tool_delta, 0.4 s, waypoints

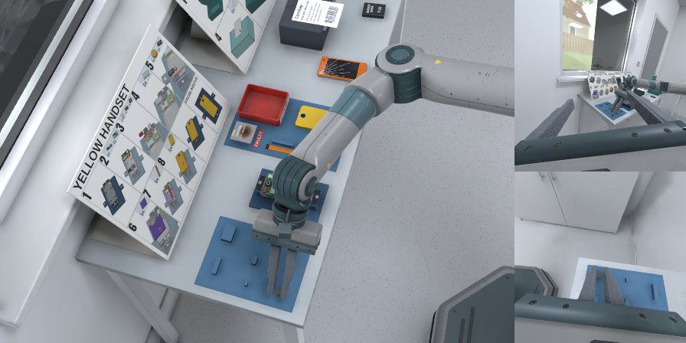R -87 1365 455, -19 81 -56, -95 0 32, 17. L -5 1119 87, -52 7 85, 82 -27 51, 128. Base. Camera 1407, -8 88 47, 100 10 0

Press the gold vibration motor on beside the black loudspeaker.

R497500507500500500500 L500500500500500500500 B500500500
